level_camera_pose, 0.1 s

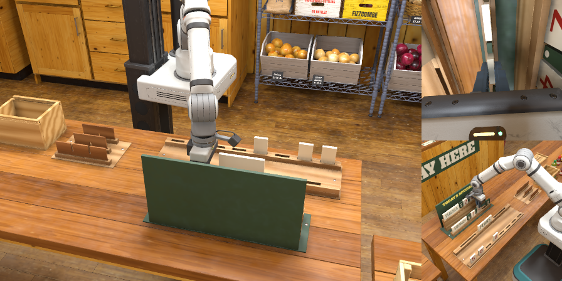R -31 789 1001, 0 100 0, -27 0 -96, 9. Base. Camera 885, -1 55 83, 100 2 0
R492697500500600500473500404009 B500500500

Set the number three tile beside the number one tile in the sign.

R492700500500600500473500404000
